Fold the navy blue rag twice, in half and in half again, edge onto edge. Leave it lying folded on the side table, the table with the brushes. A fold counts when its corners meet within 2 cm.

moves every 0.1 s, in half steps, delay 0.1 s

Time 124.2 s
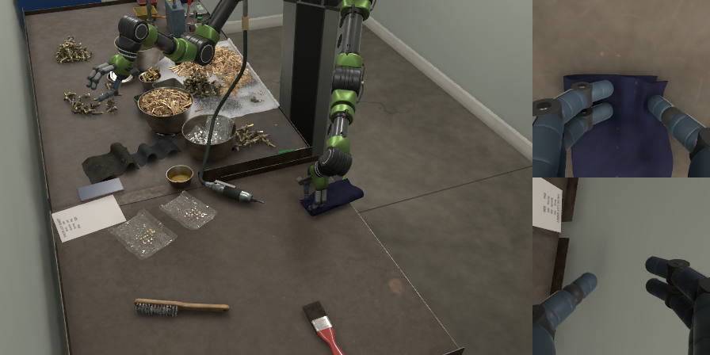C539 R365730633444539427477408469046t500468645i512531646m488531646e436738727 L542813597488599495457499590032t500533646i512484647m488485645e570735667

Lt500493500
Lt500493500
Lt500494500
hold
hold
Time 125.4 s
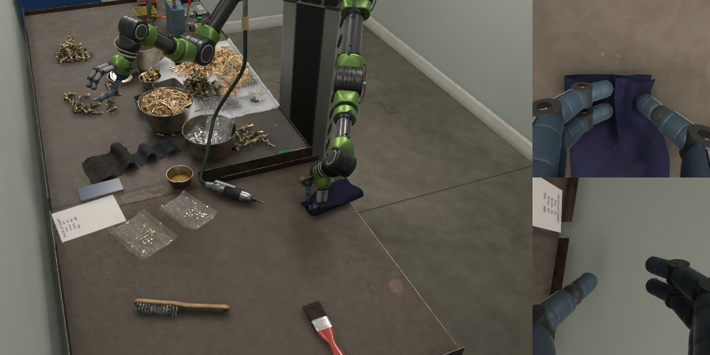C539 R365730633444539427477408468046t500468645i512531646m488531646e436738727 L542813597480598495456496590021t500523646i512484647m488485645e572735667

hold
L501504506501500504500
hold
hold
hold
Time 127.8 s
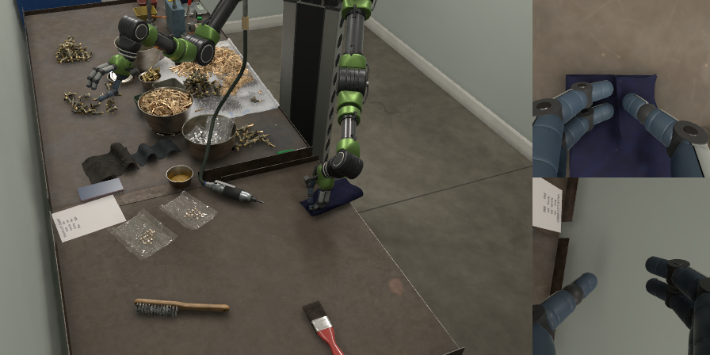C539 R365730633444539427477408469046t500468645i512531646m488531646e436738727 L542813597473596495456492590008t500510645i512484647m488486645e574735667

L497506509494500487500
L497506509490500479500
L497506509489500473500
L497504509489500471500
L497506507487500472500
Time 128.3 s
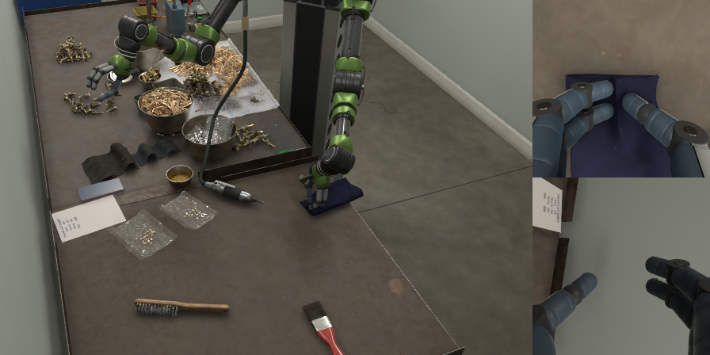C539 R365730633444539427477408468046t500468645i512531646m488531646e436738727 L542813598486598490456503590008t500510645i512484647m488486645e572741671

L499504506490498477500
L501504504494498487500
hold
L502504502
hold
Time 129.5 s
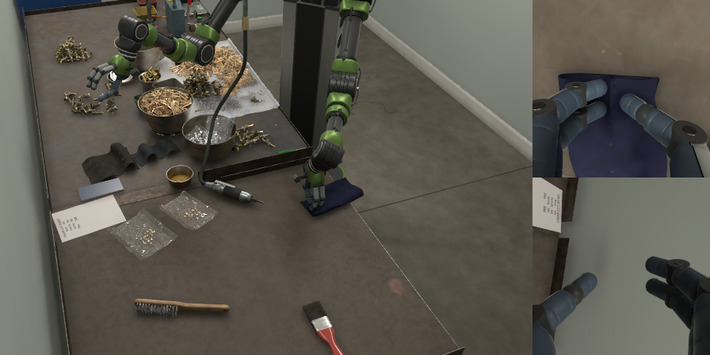C539 R365730633444539427477408469046t500468645i512531646m488531646e436738727 L542814598498599484456513589013t500508644i512478648m488478647e568745675

Li500494500m500494500
Li500494500m500493500
Li500494500m500493500
Li500494500m500493500
Li500494500m500493500
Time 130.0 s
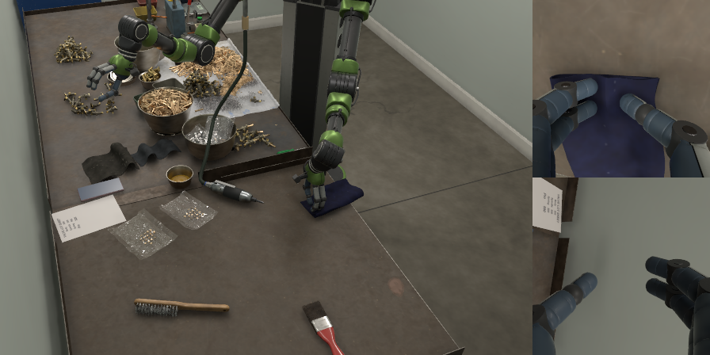C539 R365730633444539427477408469046t500468645i512531646m488531646e436738727 L542814598498599484456513589022t500508644i512469648m488468647e568745675

Li500494500m500493500
Li500494499m500494499
Li500494499m500494499
Li500494499m500495499
Lm500496500
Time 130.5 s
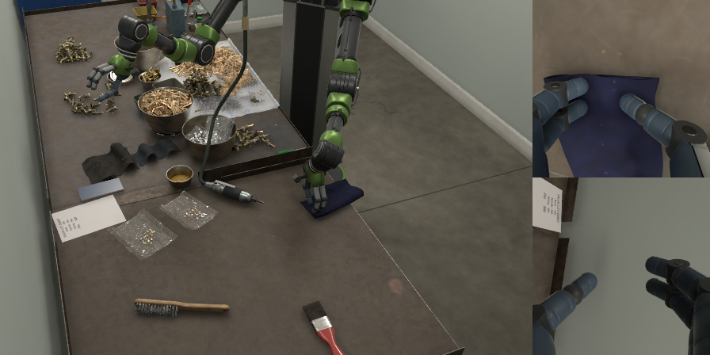C539 R365730633444539427477408469046t500468645i512531646m488531646e436738727 L542814598498599484456513589031t500507644i512460647m488459647e568745675

hold
hold
L502506502502500502500
L502506502507502503500
L502506502509502503500
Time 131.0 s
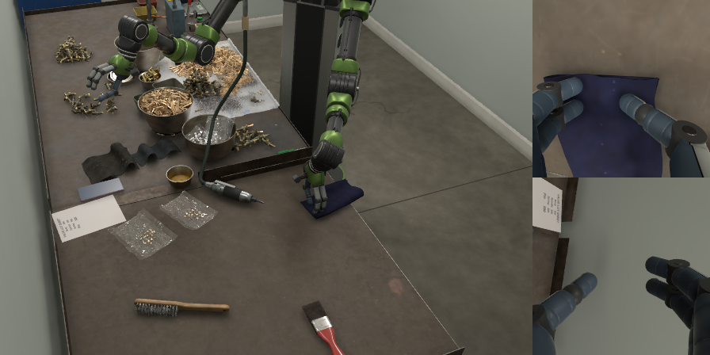C539 R365730633444539427477408469046t500468645i512531646m488531646e436738727 L542814598497599485456512589034t500507644i512456646m488456647e568744675

hold
hold
hold
Li500495500m500495500
Li500492500m500492500
Li500492500m500492500
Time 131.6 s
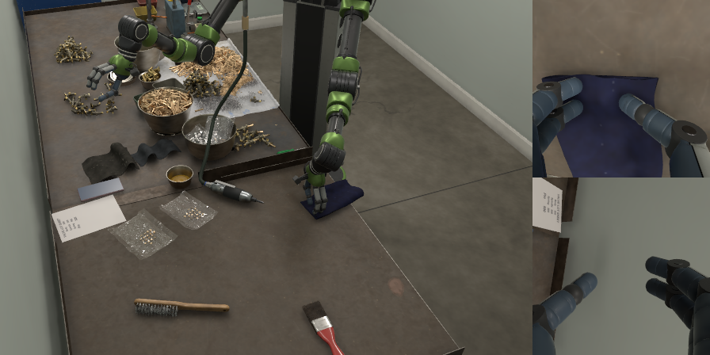C539 R365730633444539427477408469046t500468645i512531646m488531646e436738727 L542814598496599488457509590035t500507644i512455646m488455647e568741672

Li500493500m500492500
Li500494500m500493500
Li500495500m500494500
Li500495500m500495500
Li500496500m500495500
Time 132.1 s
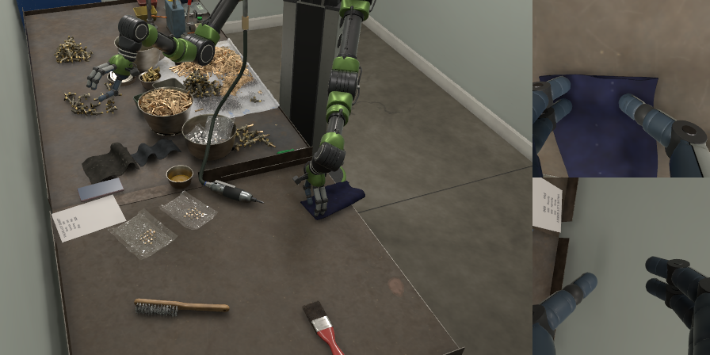C539 R365730633444539427477408469046t500468645i512531646m488531646e436738727 L542814598496599488457509590046t500507644i512444647m488444647e568741672

Li500496500
Li500496500m500496500
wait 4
L502506502508498499500
L502508500516498497500
L502508500516498497500
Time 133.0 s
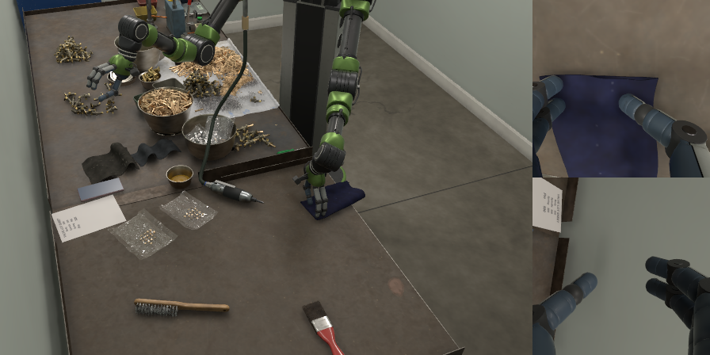C539 R365730633444539427477408469046t500468645i512531646m488531646e436738727 L542814598497599489457508590051t500507644i512438647m488438647e568740671

hold
hold
hold
hold
L503504506494500501500
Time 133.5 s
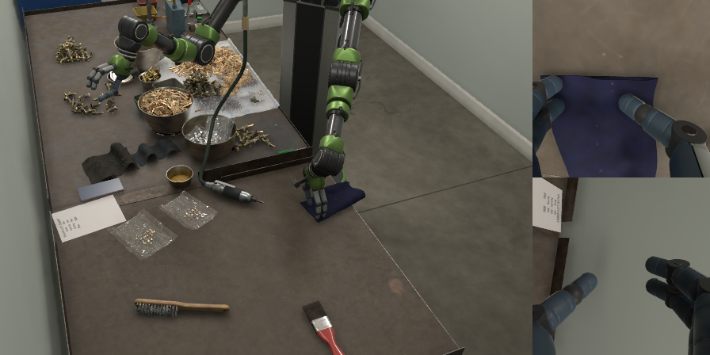C539 R365730633444539427477408469046t500468645i512531646m488531646e436738727 L541814597498600496456503590052t500506644i512438647m488438647e566728663

L504496510486500502500
L504490511481500505500
L504484511475500506500
L504476510471498507500
L501464508467498506500
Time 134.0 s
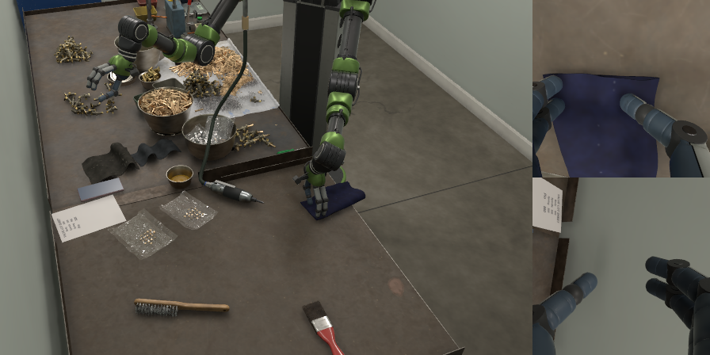C539 R365730633444539427477408468046t500468645i512531646m488531646e436738727 L542813597496599486456511589053t500508645i512438647m488438647e569744674

L501454508467498506500
L501460506474500503500
hold
L500492502494500501500
hold
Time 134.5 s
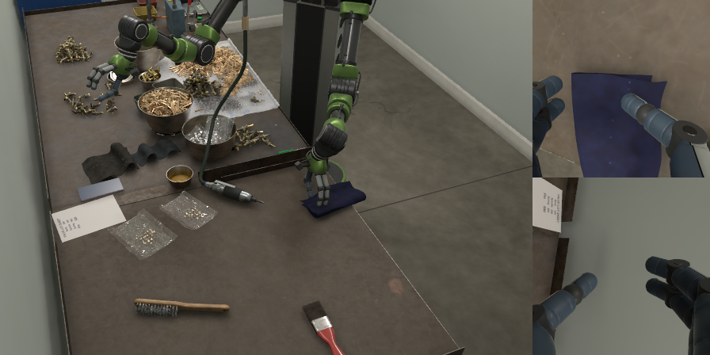C539 R365730633444539427477408469046t500468645i512531646m488531646e436738727 L542805598493594465455528585054t500509645i512438647m488438647e571756687

hold
hold
Lt500504499i500509501m500508501
Lt500506501m500509502
Lt500511503i500509501m500509501
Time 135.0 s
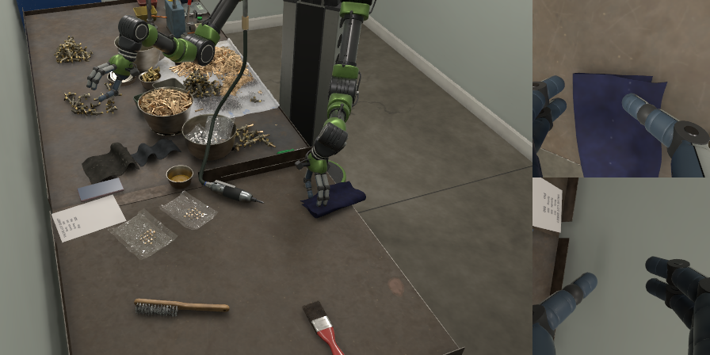C539 R365730633444539427477408468046t500468645i512531646m488531646e436738727 L542805598493593464454529584052t500511645i512442647m488442647e571756688

Lt500511503i500509501m500509501
Lt500512503i500509501m500509501
Lt500510502i500509501m500509501
Lt500509501i500509500m500509500
Lt500508500i500509500m500509500
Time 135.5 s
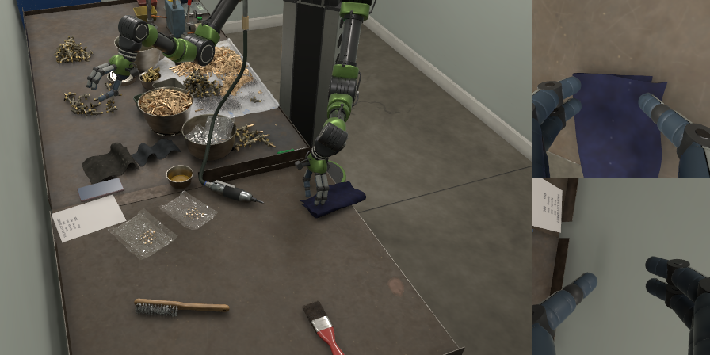C539 R365730633444539427477408468046t500468645i512531646m488531646e436738727 L542805598493593465454529584055t500527649i512455649m488455649e571756688

Lt500507500i500509500m500509500
Lt500508499i500508499m500509499
Lt500508499i500508499m500508499
Lt500508499i500507499m500508499
Lt500508499i500506500m500507499
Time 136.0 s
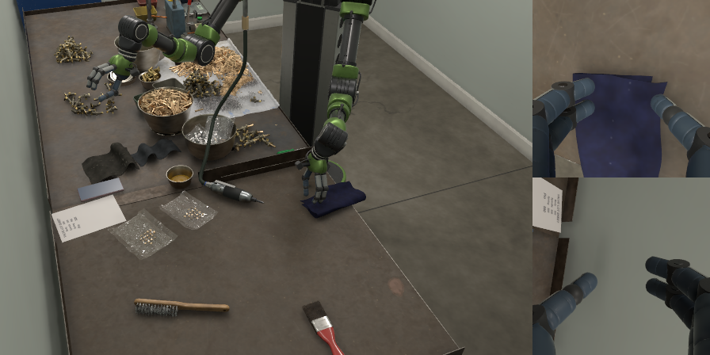C539 R365730633444539427477408468046t500468645i512531646m488531646e436738727 L542805598493593465454529584054t500539648i512468648m488468648e571756688

L502500500t500509499i500505500m500506500
L507502491507498507500t500508499i500505500m500506500
L513508480516496511500t500508499i500506500m500506500
L516512473524494512500t500507499i500506500m500506500
L516520475528494511500i500506499m500506499
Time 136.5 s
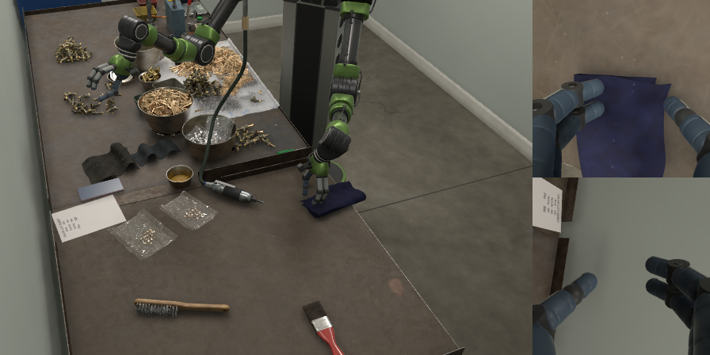C539 R365730633444539427477408469046t500468645i512531646m488531646e436738727 L543806596490595470452522585057t500551647i512476648m488477648e572754684

L511522482529496505500t500503499i500506499m500506499
L507524493528498499500i500506499m500506499
L500514502520500497500
Li500503500
hold
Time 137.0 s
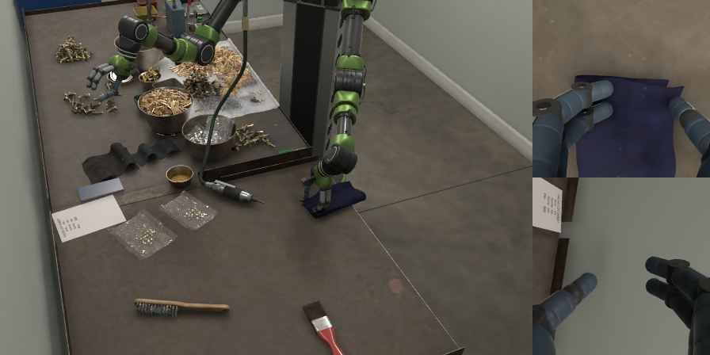C539 R365730633444539427477408468046t500468645i512531646m488531646e436738727 L544811593488599489450504586054t500555646i512484647m488485647e572737668

L501498504
hold
hold
hold
L501504504
L501512504
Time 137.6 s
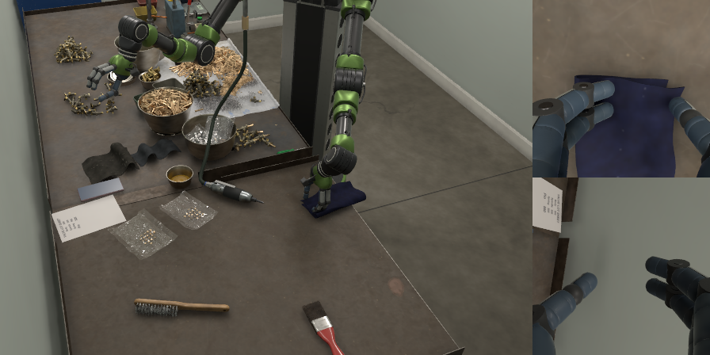C539 R365730633444539427477408468046t500468645i512531646m488531646e436738727 L544812593488599489450504587053t500555646i512485647m488486647e572736667

L501516504498500500500
L501514504
L499510506
L499508506
hold
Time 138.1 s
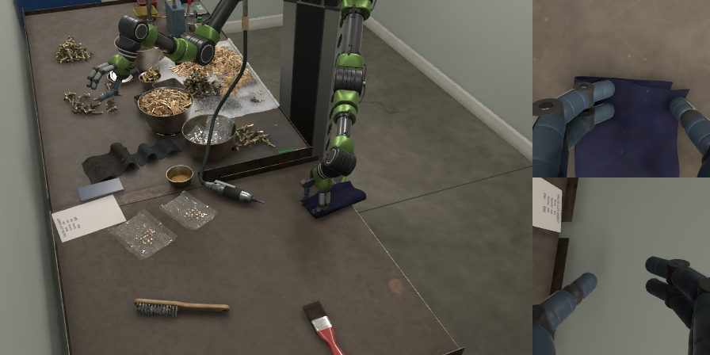C539 R365730633444539427477408469046t500468645i512531646m488531646e436738727 L544814593488599488450505586053t500556645i512485647m488487646e572735667

hold
hold
Lt500488501
hold
Lt500488501
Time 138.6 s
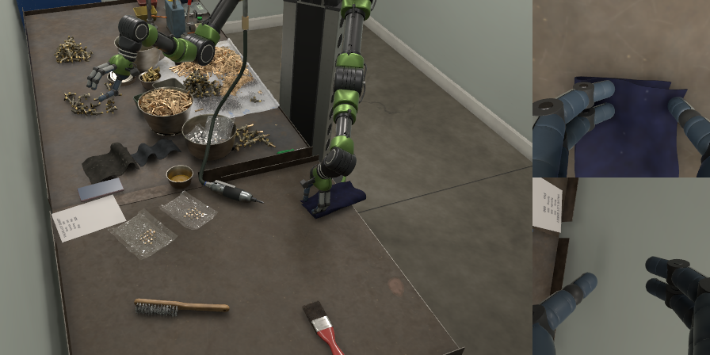C539 R365730633444539427477408469046t500468645i512531646m488531646e436738727 L544814593488599488450504587048t500552646i512485647m488487646e571734666

Lt500490500
Lm500499501
hold
Lt500496500
hold
hold
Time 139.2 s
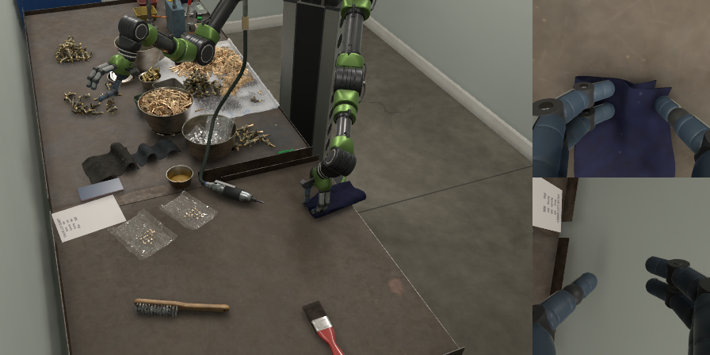C539 R365730633444539427477408469046t500468645i512531646m488531646e436738727 L544814593488599489450504587038t500541646i512485647m488487646e571734666

L503506506499500504500
L505504505498500513500
L507504507497502519500
L507502507496502523500
L505502507498500521500
L503504508
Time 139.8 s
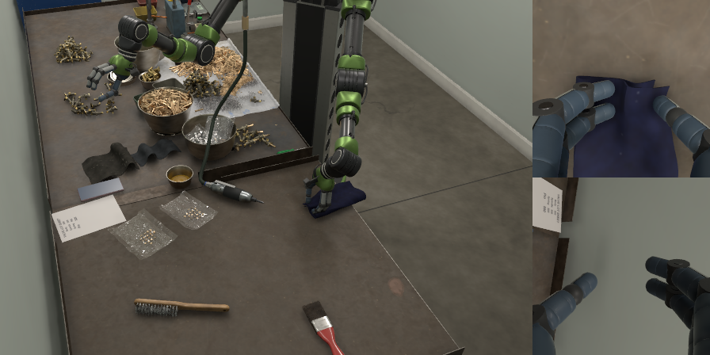C539 R365730633444539427477408468046t500468645i512531646m488531646e436738727 L544813593480597487451501587036t500539646i512485647m488487645e574737668

hold
hold
hold
L501504508501500506500
L501504508502500512500
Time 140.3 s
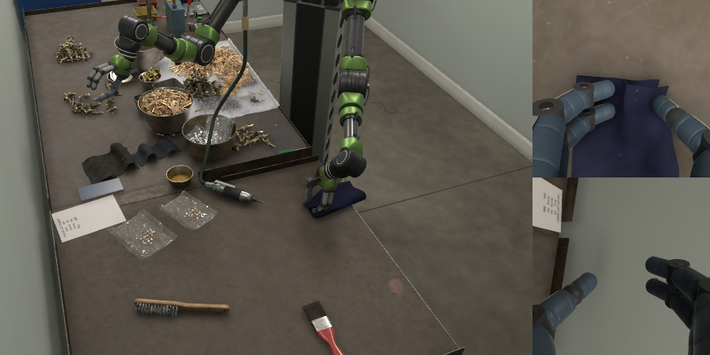C539 R365730633444539427477408469046t500468645i512531646m488531646e436738727 L544813593474596486450499587036t500539646i512485647m488487646e576738669

L503504508500500514500
hold
L501504506501500506500
hold
hold
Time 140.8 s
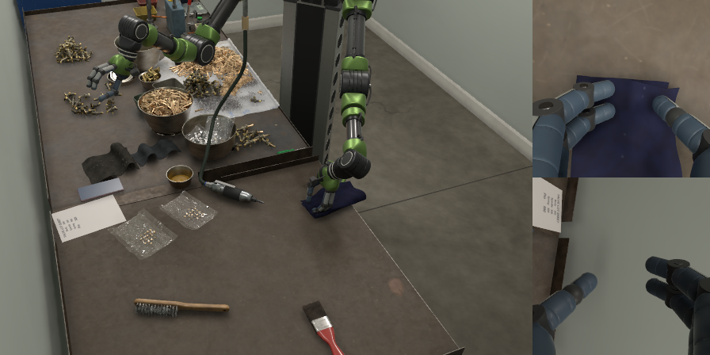C539 R365730633444539427477408469046t500468645i512531646m488531646e436738727 L545813593468594486450496587036t500539646i512485647m488487646e577739669

hold
Lt500491500
hold
Lt500491500
Lt500492499
Lt500493499
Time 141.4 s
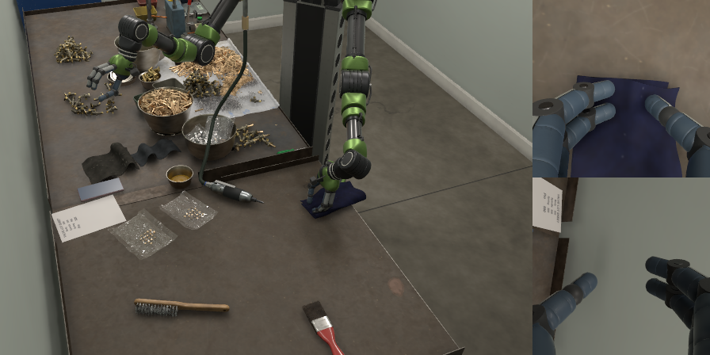C539 R365730633444539427477408469046t500468645i512531646m488531646e436738727 L545813593468594486450496587027t500531646i512485647m488488645e577738669

hold
Lt500498500
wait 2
Lt500496502
hold
Lt500496501
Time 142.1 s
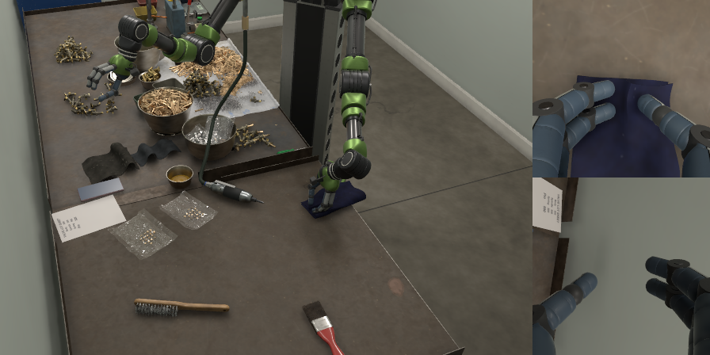C539 R365730633444539427477408469046t500468645i512531646m488531646e436738727 L545813593468594486450496587020t500524646i512485647m488488645e577738669

Lt500493500
Lt500493499
Lt500493499
Lt500492499
Lt500494499
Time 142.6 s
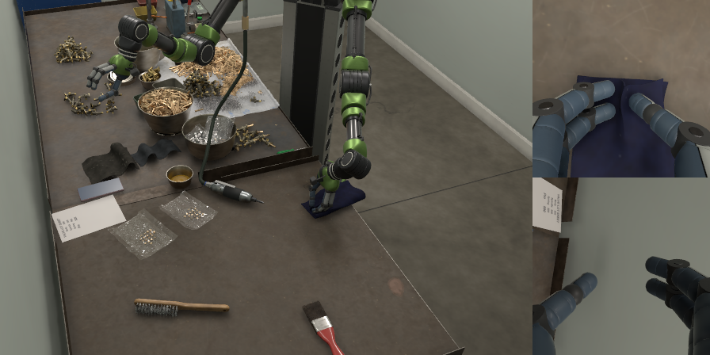C539 R365730633444539427477408469046t500468645i512531646m488531646e436738727 L545813593468594486450496587012t500515647i512485647m488488645e577738669

hold
hold
hold
L499506508501500494500
L497506507499498484500
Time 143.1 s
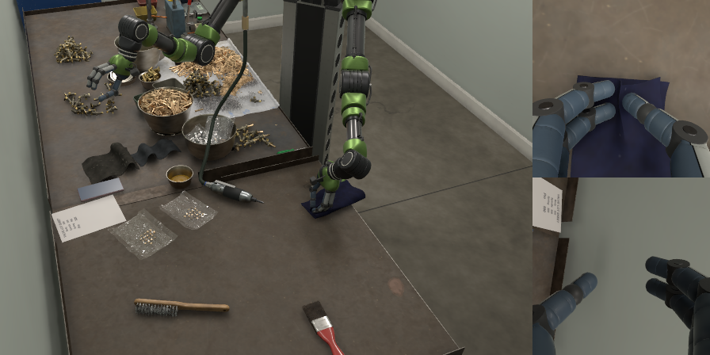C539 R365730633444539427477408469046t500468645i512531646m488531646e436738727 L545813593468594486450496587007t500510646i512485647m488488645e577738669

L495506507497498474500
L495506507496498468500
L495504507496498466500
L495506507496498466500
L497506507497498472500
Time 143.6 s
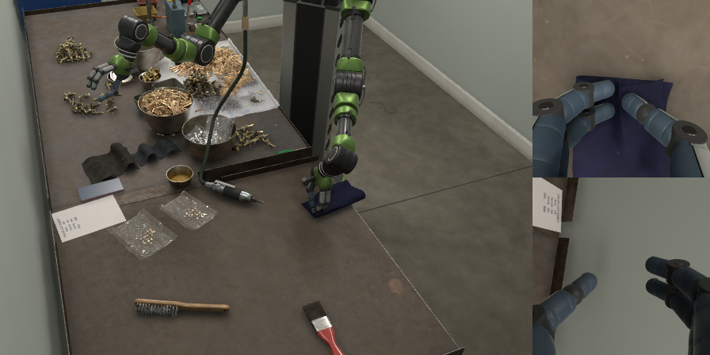C539 R365730633444539427477408468046t500468645i512531646m488531646e436738727 L544813593488598484450508586006t500509645i512485647m488487646e573741671

hold
hold
hold
Li500497499m500497499
Li500496500m500496500
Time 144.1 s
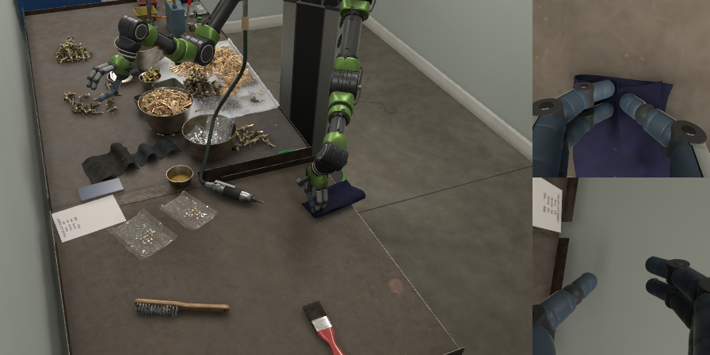C539 R365730633444539427477408469046t500468645i512531646m488531646e436738727 L543813593497598483450514586005t500507645i512485647m488485647e569741672

Li500495500m500495500
Li500494501m500494501
Li500494501m500494501
Li500494500m500494500
Li500494500m500495500
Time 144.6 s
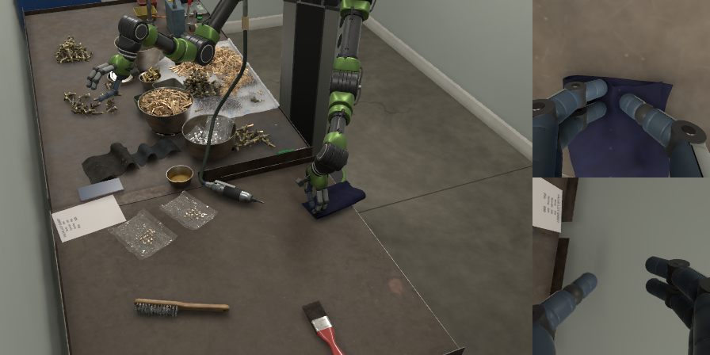C539 R365730633444539427477408469046t500468645i512531646m488531646e436738727 L543814593498598483450514586013t500507645i512478647m488478647e569741672

Li500494500m500495500
Li500494500m500494500
Li500494500m500494500
Li500494500m500494500
Li500494500m500494500
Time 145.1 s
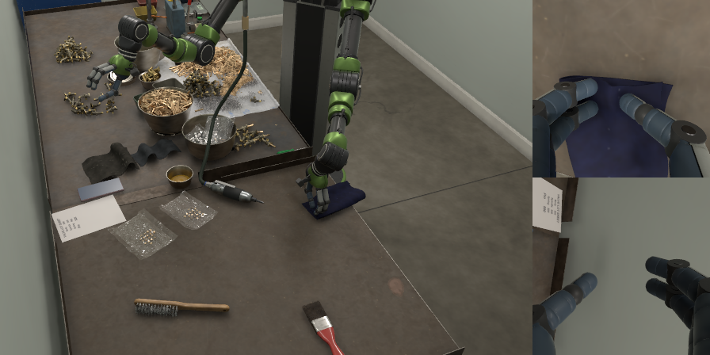C539 R365730633444539427477408469046t500468645i512531646m488531646e436738727 L543814593498598483450514586021t500507645i512469647m488470647e569741672

Li500494500m500494500
Li500494500m500494500
Li500495500m500494500
Lm500495500
hold
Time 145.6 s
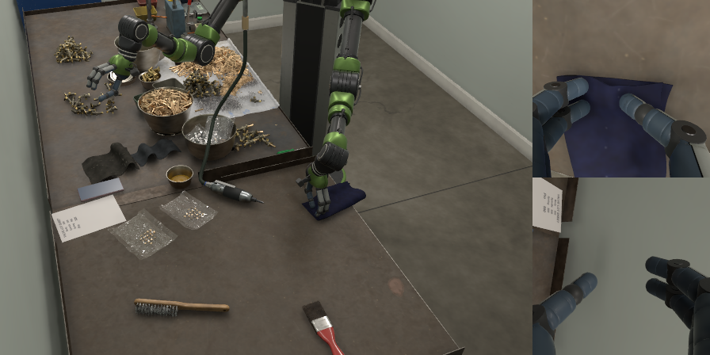C539 R365730633444539427477408469046t500468645i512531646m488531646e436738727 L543814593498598483450514586029t500507644i512461647m488462647e569741672

hold
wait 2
L502504502502500500500
L502506502504500501500
L504508501507500503500
hold
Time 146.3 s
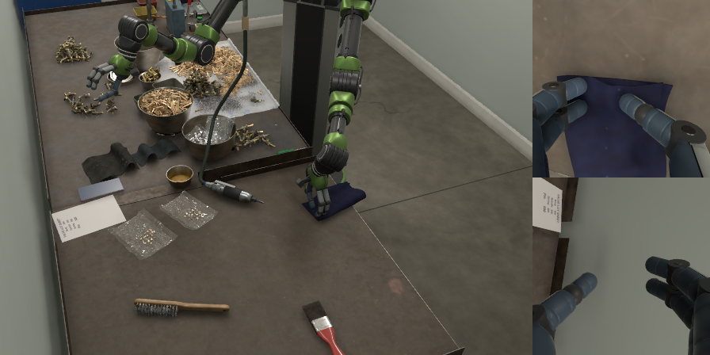C539 R365730633444539427477408469046t500468645i512531646m488531646e436738727 L543814593497599484450512586030t500507644i512460647m488460647e569740671

hold
L503506504
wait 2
Li500492500m500492500
hold
Li500491500m500492500
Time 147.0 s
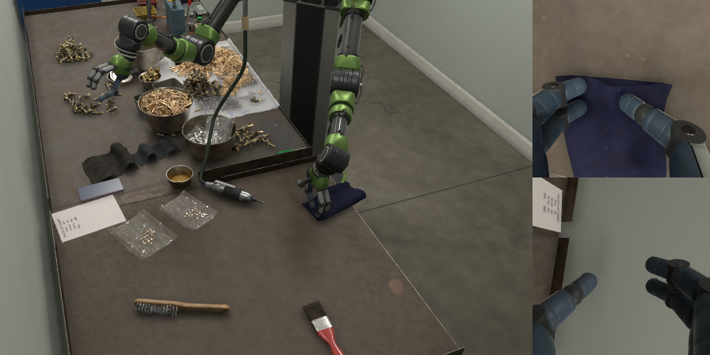C539 R365730633444539427477408469046t500468645i512531646m488531646e436738727 L544814593496599486450510586032t500507644i512458647m488458647e569738669

Li500491499m500491499
Li500492499
Lm500494500
Li500497500m500496500
hold
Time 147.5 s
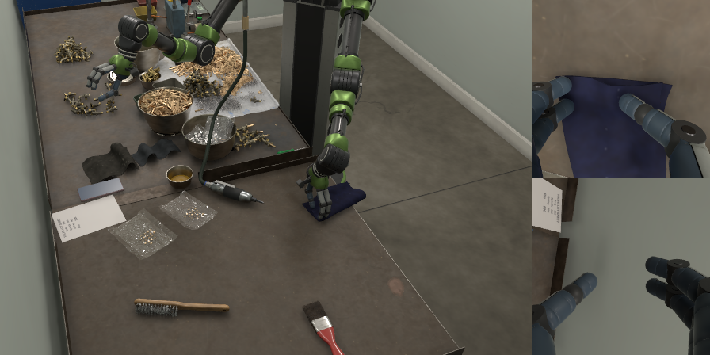C539 R365730633444539427477408469046t500468645i512531646m488531646e436738727 L544814593496599486450510586044t500507644i512445646m488446647e569738669

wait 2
L503508504504500501500
L502510500511500502500
L503508504513500502500
hold
L504508510504500501500
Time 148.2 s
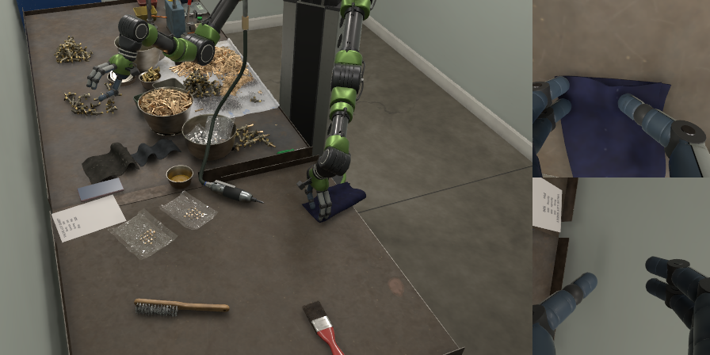C539 R365730633444539427477408469046t500468645i512531646m488531646e436738727 L543814593495599490450506587045t500506644i512444646m488444647e569728663

hold
hold
hold
hold
L503496508500500500500t500540501i500516500m500519500
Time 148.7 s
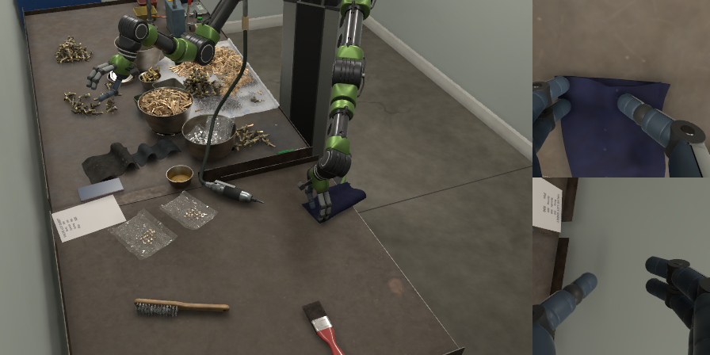C539 R365730633444539427477408469046t500468645i512531646m488531646e436738727 L543814593494600492450504587044t500505644i512444646m488444646e569724660

L503482508498500500500t500546500i500515500m500522499
L504472510490500500500t500549496m500517499
L504462511482500499500m500503500
L502458514474498501500t500501500m500497501
L502458514468498504500t500488503m500496501
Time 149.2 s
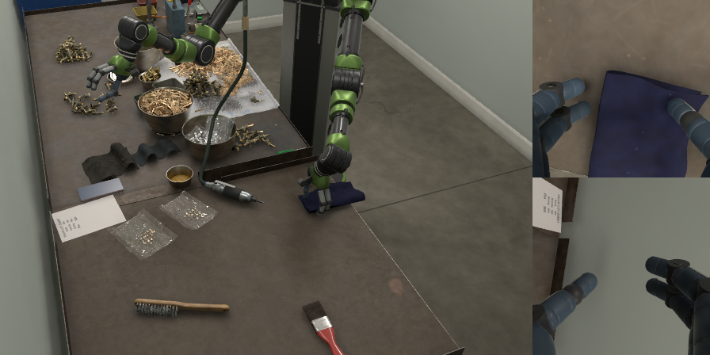C539 R365730633444539427477408468046t500468645i512531646m488531646e436738727 L544810593495599487450508586079t500556642i512458647m488463646e570738669

L502470512474498503500t500486503
L501484506484500503500t500491502
L500494502
hold
hold
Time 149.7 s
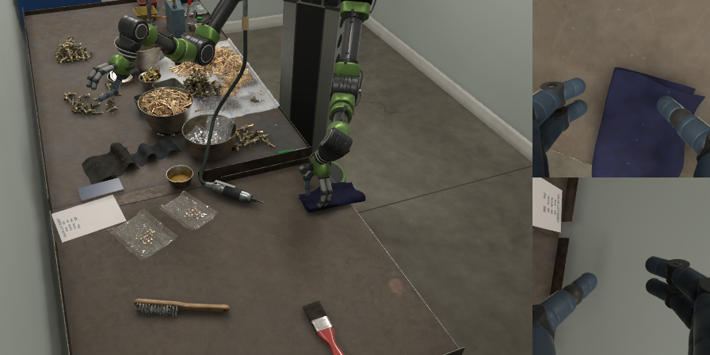C539 R365730633444539427477408468046t500468645i512531646m488531646e436738727 L544805594493596472449521584067t500543645i512459647m488460647e572750680

L505494505502492502500t500498500i500503500m500502500
L509490507504484501500t500495500i500505500m500505500
L516488507507474503500t500495500i500505500
L519486507507466505500t500495500i500505500m500505500
L523482506508460509500t500498500i500502500m500502500
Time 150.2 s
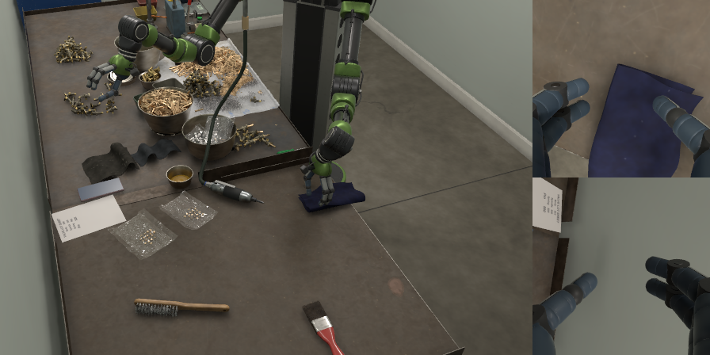C539 R365730633444539427477408468046t500468645i512531646m488531646e436738727 L545804594495596473443519580059t500538646i512462647m488463647e572751681

L525480506510456508500t500494499i500505499m500505499
L526478508510456508500t500498500i500502500m500502500
L526480508512456508500t500494499i500505500m500505499
L524480508510456508500t500501500i500500501m500499500
L524480508510456508500i500499500
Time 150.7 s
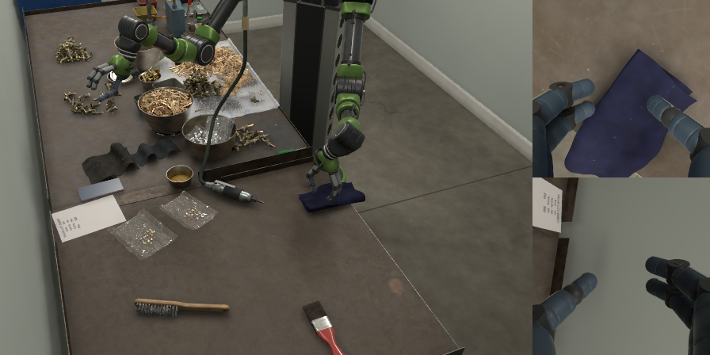C539 R365730633444539427477408468046t500468645i512531646m488531646e436738727 L550800596497598479419510558048t500533645i512467646m488468647e576753683

L524480508509456507500
L524480508509456507500i500499500
L522482508511456506500
L522486508511456504500
L519488507509456503500
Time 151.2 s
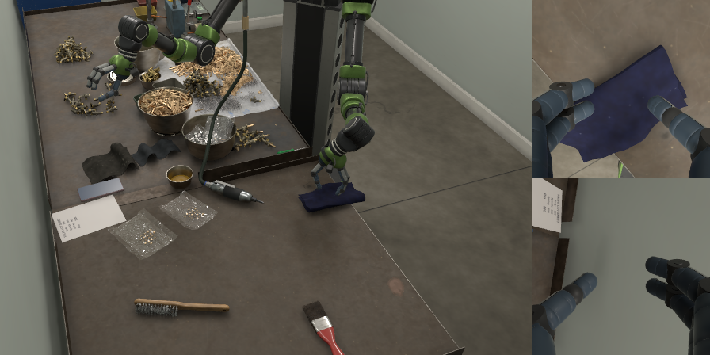C539 R365730633444539427477408468046t500468645i512531646m488531646e436738727 L555796597497599486404502528051t500534645i512466647m488467646e579755686

L517490507509456503500
L517490505509454503500
L517490507508454501500
L517492507508456501500
L517492507508456501500
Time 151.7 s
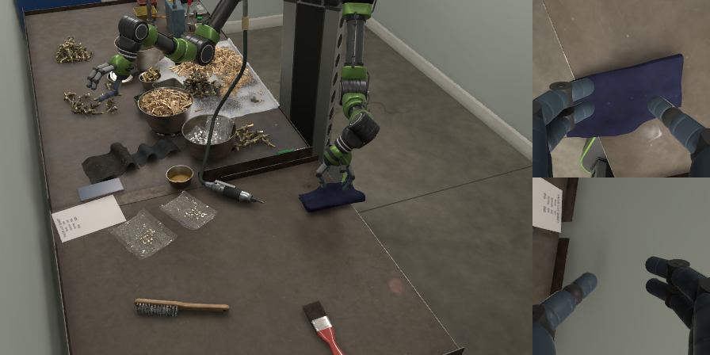C539 R365730633444539427477408468046t500468645i512531646m488531646e436738727 L559794598499600493400499494051t500534645i512466647m488467646e581757688

L515492505508456501500
L515492505506458501500
L513492506506466501500
L511494506504474501500
L505494503502484500500
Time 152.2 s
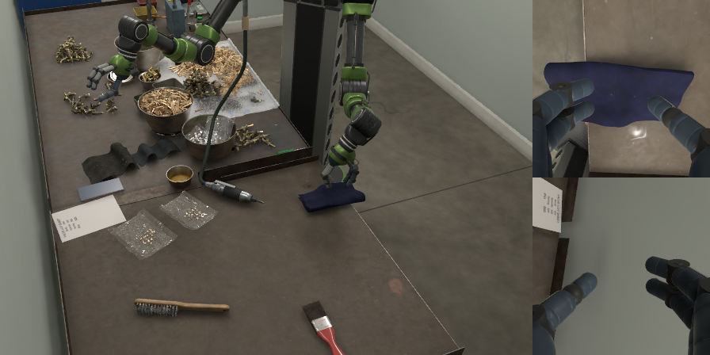C539 R365730633444539427477408468046t500468645i512531646m488531646e436738727 L563792600500600499407500463051t500534645i512466647m488467646e581759691

hold
L500498502500498500500
hold
hold
hold
